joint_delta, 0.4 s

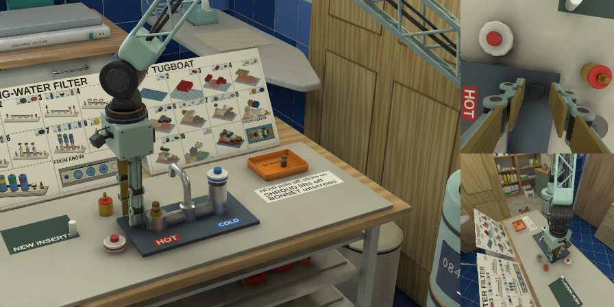R joints 37 48 95 0 37 -36, 698 -495 57, 0 0 -100, -2 -100 0, 39. Torso joints 151. Camera 1171 810 886, -44 -78 -44, -87 49 1

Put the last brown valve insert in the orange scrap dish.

R499460495500544501496
